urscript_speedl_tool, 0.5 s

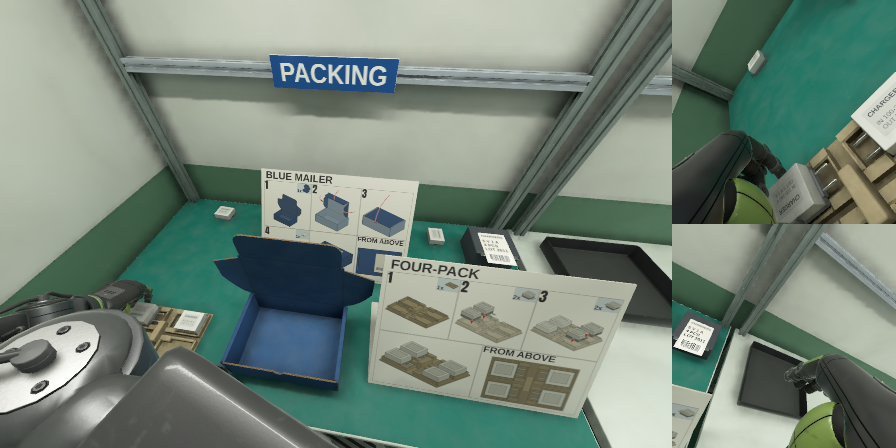R 556 239 159, 0 100 0, 45 0 89, 96, tips 15 -12 123, 21 106 124, 4 106 125, -13 107 122, -28 104 102. L -493 585 275, -26 97 4, -15 1 -99, 27, tips 15 -18 124, 15 -75 125, 6 -44 66, -10 -42 58, -22 -41 53. Base. Camera 627, 0 71 71, 100 0 0

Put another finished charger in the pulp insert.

speedl(in_tool([0.000, 0.000, 0.000, 0.00, 0.00, 0.00]), a=5) # right
rq_move(0) # right
set_thumb([0.000, 0.000, 0.000]) # right
set_index([0.000, 0.000, 0.000]) # right
set_middle([0.000, 0.000, 0.000]) # right
set_ring([0.000, 0.000, 0.000]) # right
set_little([0.000, 0.000, 0.000]) # right
speedl(in_tool([0.006, 0.000, 0.019, 0.00, 0.00, 0.00]), a=5) # left
rq_move(225) # left
set_thumb([0.001, -0.012, 0.000]) # left
set_index([0.003, 0.010, -0.001]) # left
set_middle([0.000, 0.000, -0.007]) # left
set_ring([0.000, -0.002, -0.004]) # left
set_little([-0.001, -0.002, -0.005]) # left
set_base([0.000, 0.000, 0.000])
